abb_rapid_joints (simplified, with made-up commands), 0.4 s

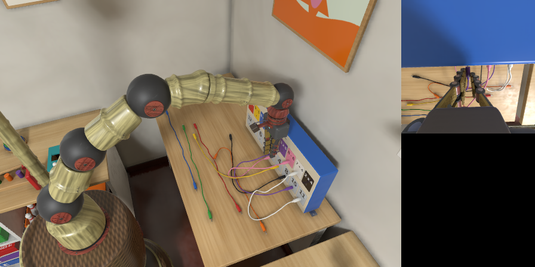R joints 8 36 14 64 0 64 1, 762 -105 166, 3 0 -100, -16 -99 0, 11. Torso joints 72. Camera 242 -584 989, 29 62 -72, 88 -48 -6
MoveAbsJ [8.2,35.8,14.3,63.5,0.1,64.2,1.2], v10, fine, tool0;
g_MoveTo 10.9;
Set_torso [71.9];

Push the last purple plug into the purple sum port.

MoveAbsJ [8.3,37.3,13.5,61.7,0.1,65.2,1.1], v30, fine, tool0;
g_MoveTo 0.0;
